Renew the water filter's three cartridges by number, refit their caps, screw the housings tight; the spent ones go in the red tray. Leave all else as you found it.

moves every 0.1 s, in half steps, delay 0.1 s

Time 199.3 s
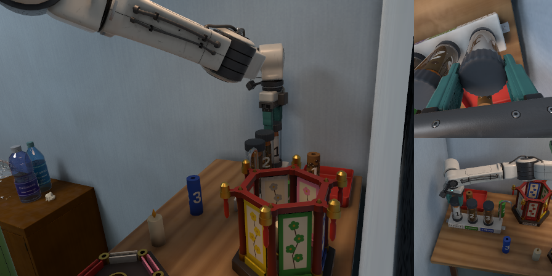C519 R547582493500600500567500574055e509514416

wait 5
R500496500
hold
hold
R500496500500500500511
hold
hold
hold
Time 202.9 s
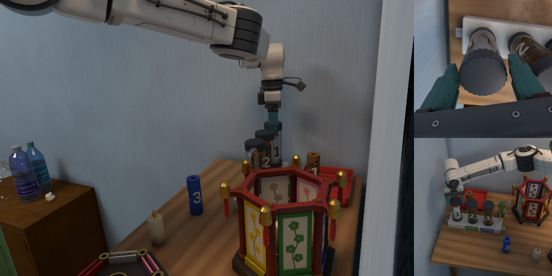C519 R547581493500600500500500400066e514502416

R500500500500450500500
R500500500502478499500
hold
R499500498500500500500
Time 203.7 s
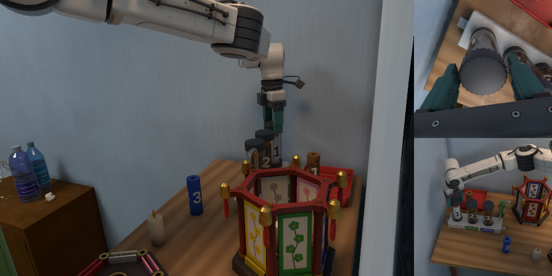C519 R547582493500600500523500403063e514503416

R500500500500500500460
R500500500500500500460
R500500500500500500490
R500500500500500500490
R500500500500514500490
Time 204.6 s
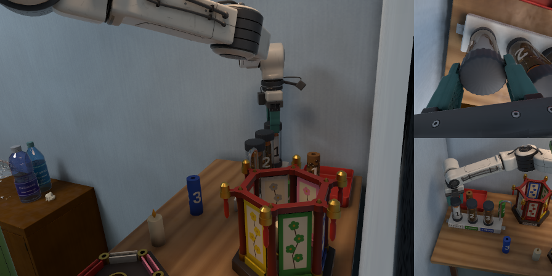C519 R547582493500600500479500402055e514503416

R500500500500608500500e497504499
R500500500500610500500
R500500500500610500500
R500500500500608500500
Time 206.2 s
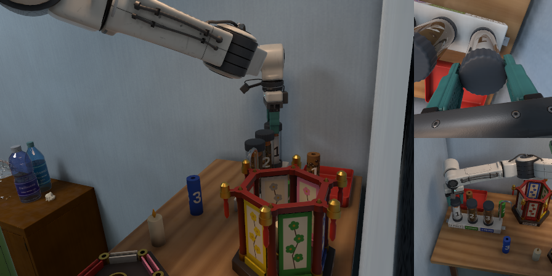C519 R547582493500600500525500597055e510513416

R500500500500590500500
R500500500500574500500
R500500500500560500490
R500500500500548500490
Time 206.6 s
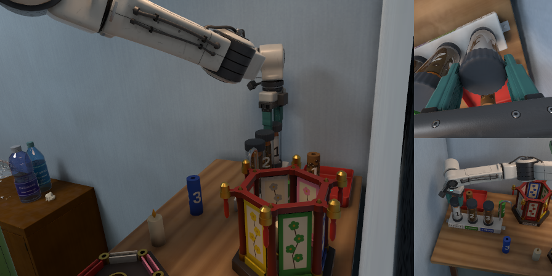C519 R547582493500600500571500571056e509514417

R500500500500540500490
R500502500500530500500
hold
hold
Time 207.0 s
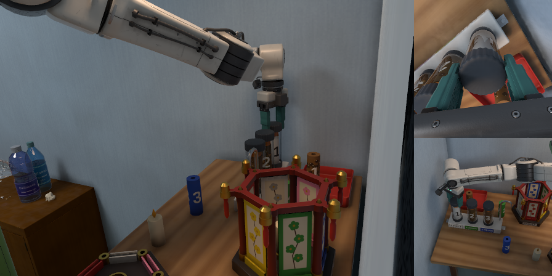C519 R547582493500600500582500557056e508515417

hold
hold
R498500501500506500516
hold
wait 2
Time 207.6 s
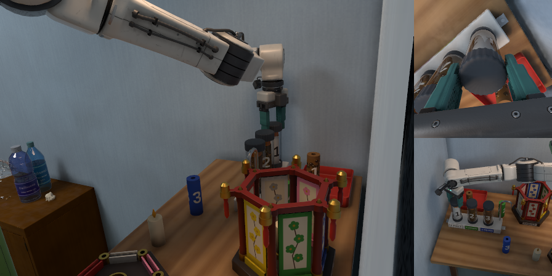C519 R547582493500600500583500556068e508515417

R500500500
hold
R500494500
R500482500e508490491
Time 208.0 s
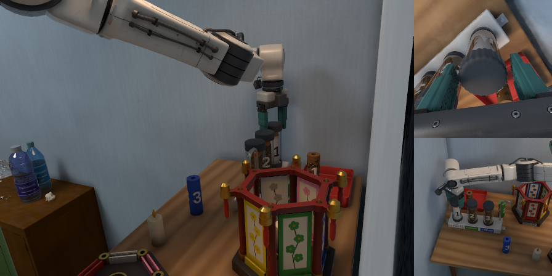C519 R547582493500600500583500555071e508515417

R500466500e513484489
R499452498500498500500
R496444495500492500500
R494444487500482500500
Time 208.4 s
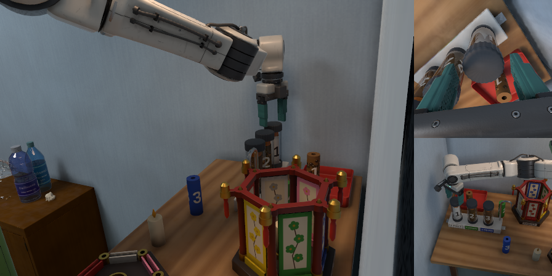C519 R547573493500600500582500557071e511512414

R484454470500472500500
R472466446500468500500
R465478432500468500500e526526418
R464482430500468500500e522522419
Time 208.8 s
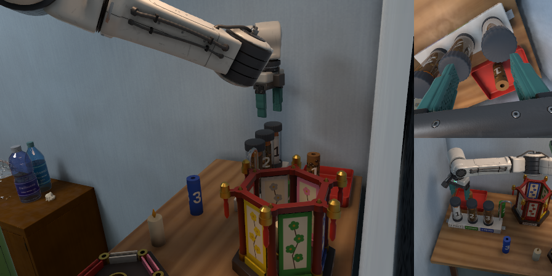C519 R542565483501600501568499574071e516515401

R469488443498474501500
R479492461499482503500
R487496479499490503500
R495500491
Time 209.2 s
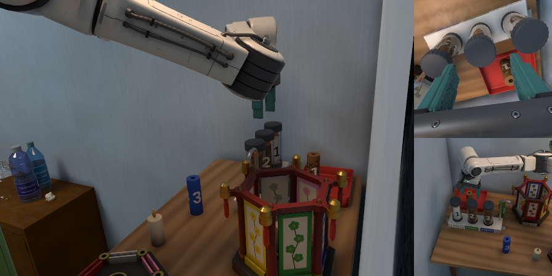C519 R537563474500600500556500583071e518519391

hold
R500500500
hold
R500500500
R500510500
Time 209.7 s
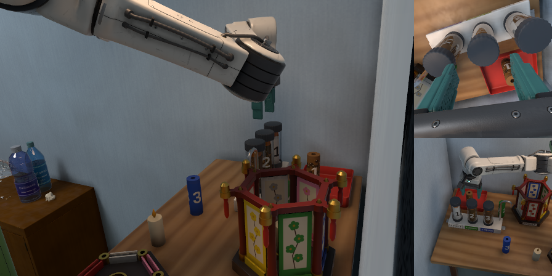C519 R537563474500600500556500583071e518519391

R500524500
R500544500
R500556500
R497560499
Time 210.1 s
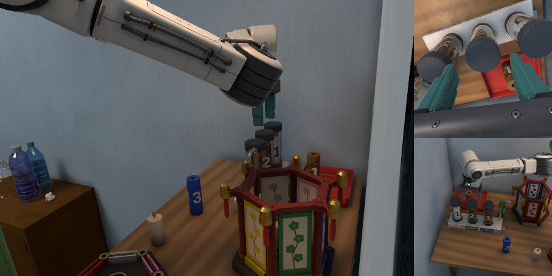C519 R537572474500600500556500583071e516522391

R500556500e489518499
R500546500e493512498
R500530500
R499514498
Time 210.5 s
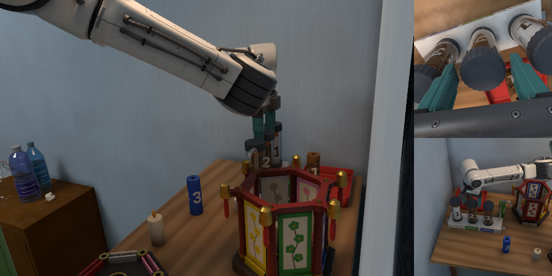C519 R537582473500600500556500583071e514526391

R500504500
hold
R498500501500500500460
R500498500500500500460
R500498500500500500460
hold
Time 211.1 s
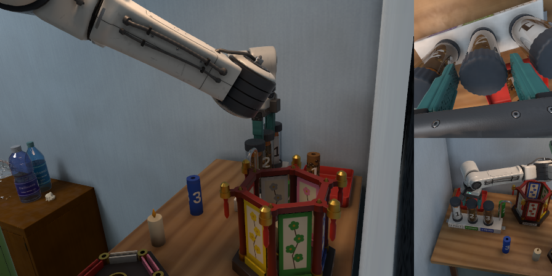C519 R537582473500600500556500583071e514526391

hold
R500500500500500500460
R500500500500500500460
R500500500500500500490
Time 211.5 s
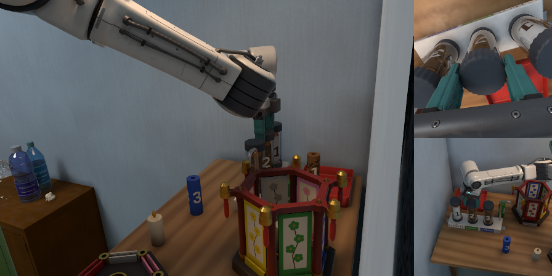C519 R537582474500600500556500583055e514526391

R500500500500496500490
R500500500500476500490
R500500500500450500500
R500500500500422500500e517474494
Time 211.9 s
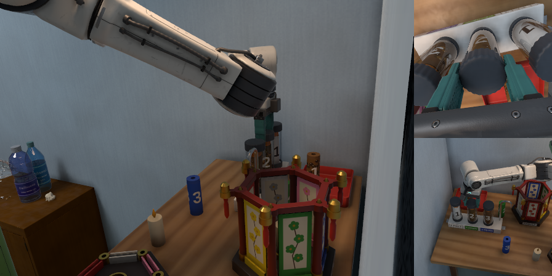C519 R537582474500600500542500591055e514525391

R500500500500402500500
R500500500500392500500
R500500500500392500500e517472494
R500500500500392500500
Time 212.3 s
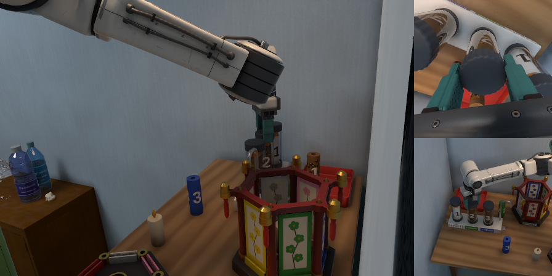C519 R537582474500600500468500595055e518518390

R500500500500392500500e516468497
R500500500500392500500
R500500500500394500500
R500500500500394500500e511474503
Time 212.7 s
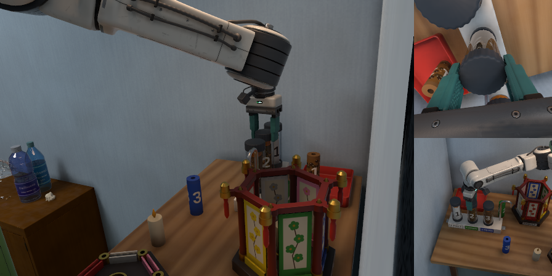C519 R537582474500600500410500544055e521513390

R500500500500392500500
R500500500500392500500e511472501
R500500500500394500500
R500500500500394500500
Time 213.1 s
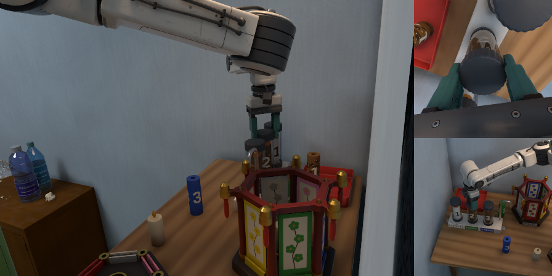C519 R537582474500600500405500468055e523507390

R500500500500392500500e508476504
R500500500500392500500
R500500500500392500500
R500500500500392500500e506478504
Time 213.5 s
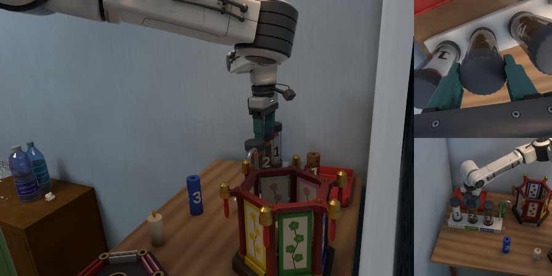C519 R537582474500600500457500410055e525503391

R500500500500392500500
R500500500500392500500
R500500500500396500500e504482505
R500500500500416500500
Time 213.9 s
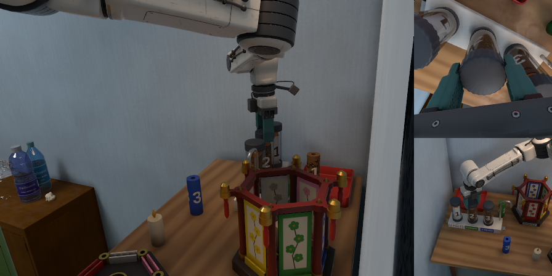C519 R537581474500600500533500406055e526498392

R500500500500438500500
R500500500500466500500
hold
R500500500500498500500
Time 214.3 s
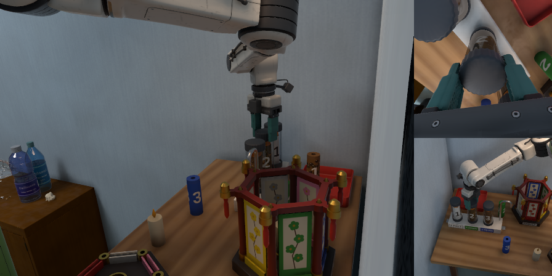C519 R537581474500600500558500419055e526497392

hold
hold
R500500500500500500512
hold
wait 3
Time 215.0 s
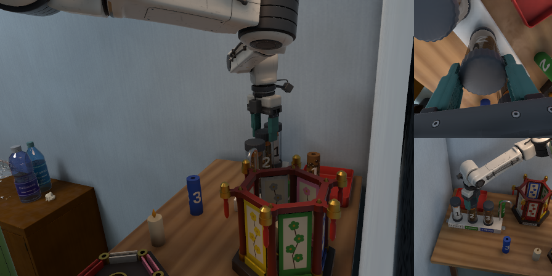C519 R537581474500600500559500419066e526497392

hold
R498498501500514500500
R498498501500538500500e500500500
R499500498500566500500
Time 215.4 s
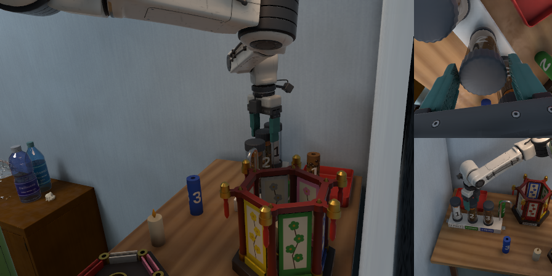C519 R537581474500600500552500415067e526498392

R500500500500592500500
R500500500500608500500e496516495
R500500500500612500500
R500498500500612500500
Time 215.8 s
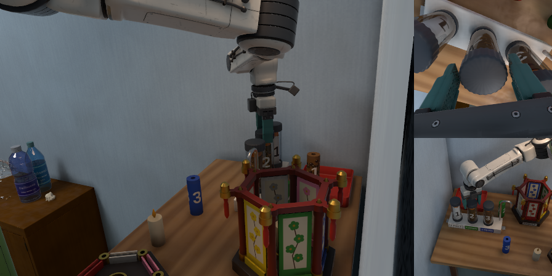C519 R537581474500600500486500401067e525501391

R497500499500612500500e495520497
R500500500500614500500
R500500500500614500500
R500500500498612501500e492520496
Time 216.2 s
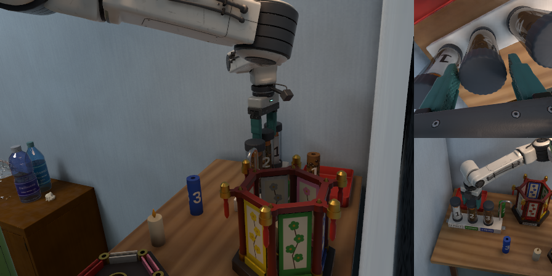C519 R537581474500600500418500443067e524506390

R499500498498612501500
R500498500500612500500
R500500500500612500500e491526497
R500500500500612500500
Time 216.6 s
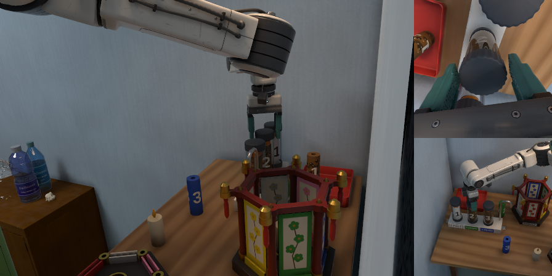C519 R537581473500600500402500522067e522511389

R498500501500614500500e487526500
R500500500500614500500
R500498500500612500500e486526502
R497500499500612500500
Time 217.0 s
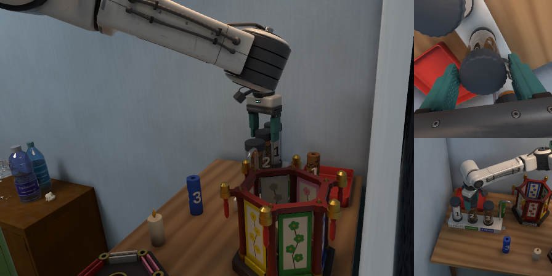C519 R537581473500600500451500587067e519517389

R500498500500612500500
R500500500500600500500e485526505
R500500500500578500500
R500500500500550500500
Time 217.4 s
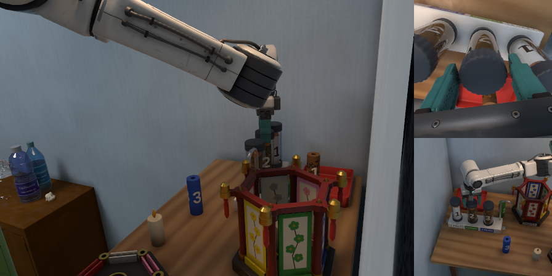C519 R537581473500600500524500597067e516523390

R500500500500522500500
hold
hold
R500498500499500498460
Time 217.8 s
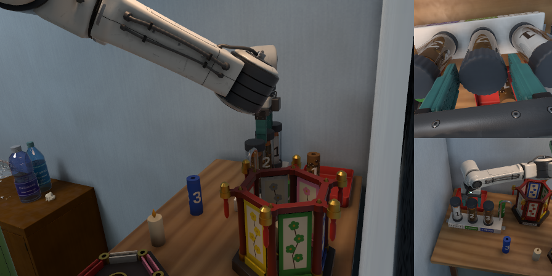C519 R537582473500600500539500592067e515524390

R500498500499500498460
R498500501500500500460
hold
R500500500500500500460
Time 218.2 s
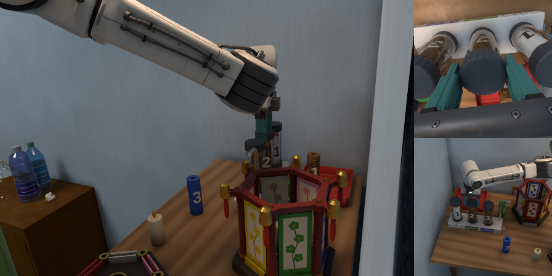C519 R537581474500600500540500592056e515524390

R500500500500500500490
R500498500500486500490
R500498500500464500490
R500498500500436500500e516478497
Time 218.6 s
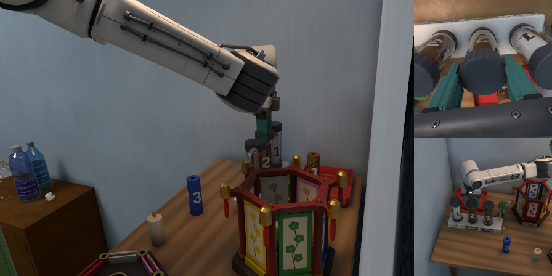C519 R537581474500600500528500596055e515523390

R500498500500412500500
R500498500500398500500
R500498500500394500500e516468499
R500498500500394500500
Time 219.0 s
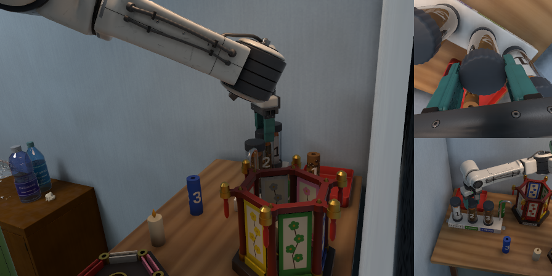C519 R537581474500600500459500591055e519517389

R500498500500392500500e516468499
R500498500500392500500
R500498500500392500500
R500498500500394500500e511472503
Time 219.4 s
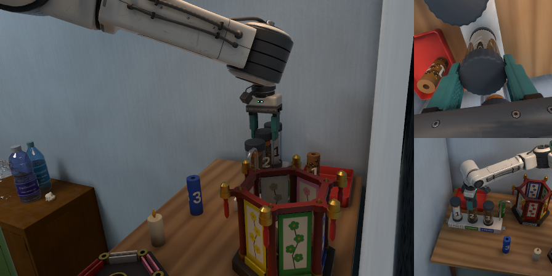C519 R537581474500600500406500535055e522512389

R500498500500394500500
R500498500500392500500e509472503
R500498500500392500500
R500498500500392500500e508474504
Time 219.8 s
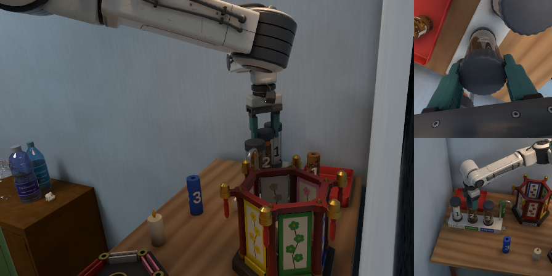C519 R537581474500600500409500459055e524506390

R500498500500392500500
R500498500500394500500
R499498498500394500500e506478504
R499498498500392500500
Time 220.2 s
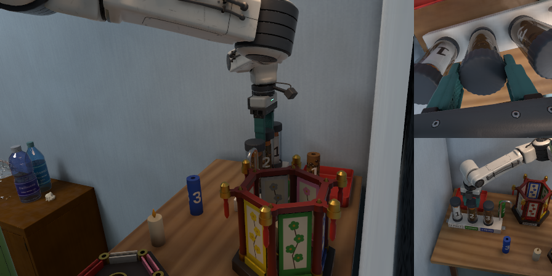C519 R537581474500600500465500406055e525501391

R500498500500392500500e505476503
R500498500500392500500
R500498500500392500500
R500498500500404500500e503484501
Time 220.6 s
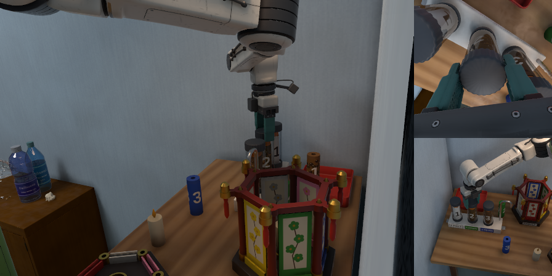C519 R537581474500600500542500409055e526498392

R500498500500426500500
R500498500500452500500
hold
hold
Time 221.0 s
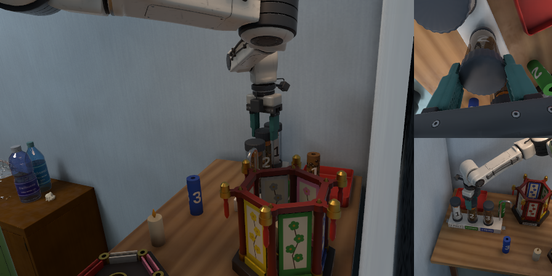C519 R537581474500600500573500431055e526496392

hold
R500498500500500500512
hold
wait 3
R497500499
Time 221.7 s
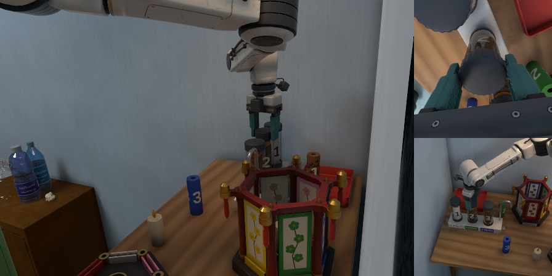C519 R537581474500600500573500431067e526496392

R497500499500514500500
R500500500500538500500e499502498
R500500500500566500500
R500500500500592500500e498510494
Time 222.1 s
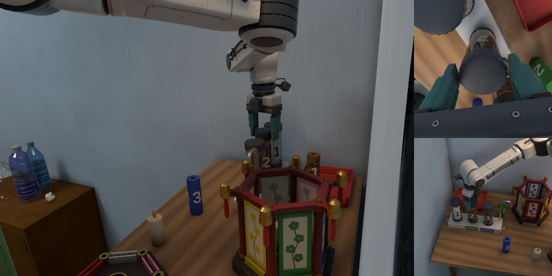C519 R537581474500600500559500419067e526497392

R500500500500606500500
R500498500499612498500
R497500499500614500500e496518495
R500500500500612500500
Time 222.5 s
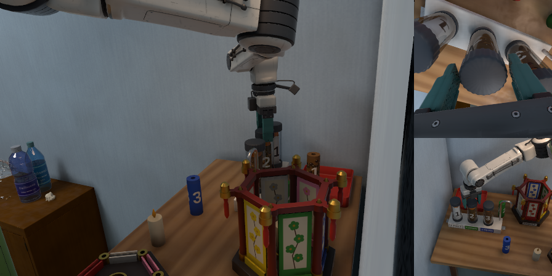C519 R537581473500600500485500401067e525501391

R500500500500612500500
R500500500500612500500e495522497
R500498500500614500500
R500498500500614500500e495520497
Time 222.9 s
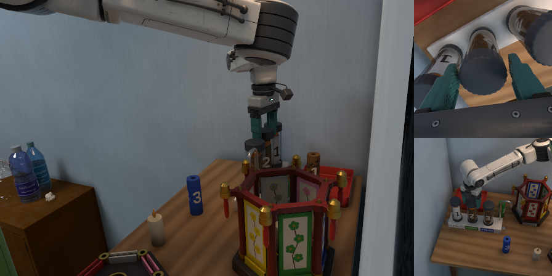C519 R537581473500600500417500444067e524505390

R499500498500612500500
R498500501500612500500
R498500501500612500500e490524501
R500500500500612500500
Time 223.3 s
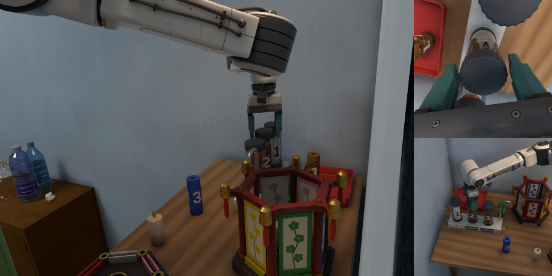C519 R537581474500600500403500524067e522511389

R500500500500612500500
R500500500500614500500e488526502
R500498500500614500500
R500498500500612500500
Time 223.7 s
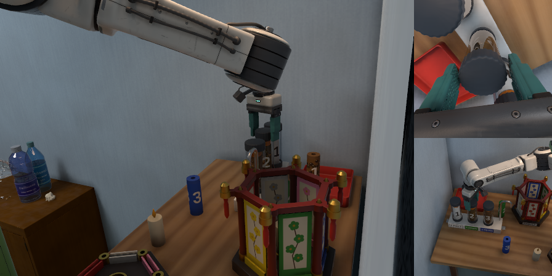C519 R537581473500600500452500588067e519516389

R498500501500600500500e487526504
R500500500500578500500
R499500498500550500500
R500500500500522500500
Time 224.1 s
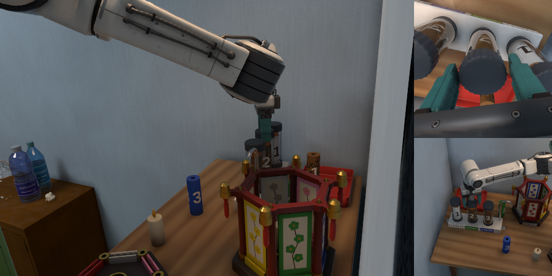C519 R537581473500600500516500599067e517521390

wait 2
R499500498500500500460
R499500498500500500460
R500500500500500500460
hold
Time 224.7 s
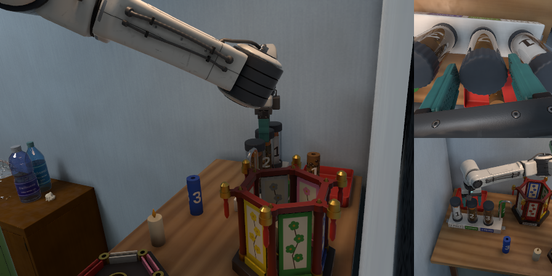C519 R537581473500600500521500598067e517521390

hold
R498498501500500500460
R498498501500500500490
R497498499500500500490
